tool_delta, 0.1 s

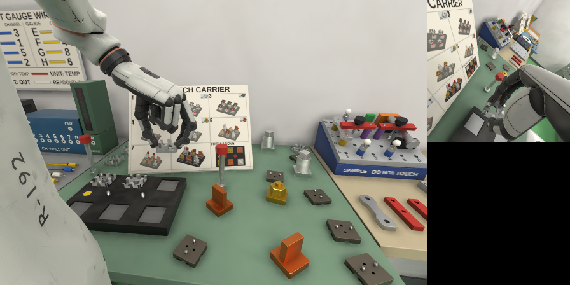R -120 195 473, 2 100 2, 100 -2 2, 42, tips 20 32 176, 34 95 178, 9 95 178, -14 61 79, -31 59 72. Base. Camera 1180, 0 40 92, 100 1 0

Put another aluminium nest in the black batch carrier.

R499486559501498507485t501517496i499492498m499492497r500500500l501500500
